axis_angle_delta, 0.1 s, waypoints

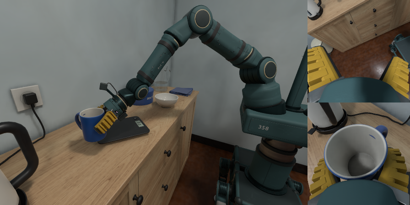R 567 -676 108, 75 -42 -52, -49 -87 0, 72. L 546 45 298, -10 -78 -62, -83 41 -39, 87. Camera 869 -297 360, -83 -42 -36, -46 89 3

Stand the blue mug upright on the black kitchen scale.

right position: -6.8 0.0 -0.2; rotation: 0.09 0.11 0.99 1.1; gripper: 6.3
left gripper: 8.7
